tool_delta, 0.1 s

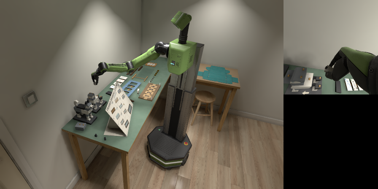R -407 810 1352, -8 100 2, -73 -7 68, 9, tips 17 30 124, 16 63 125, 7 45 63, -10 43 56. Base. Camera 1072, 1 57 82, 100 -2 0

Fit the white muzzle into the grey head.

R547490508510501484491t501508498i501491498m500500500r500500500 B500500500
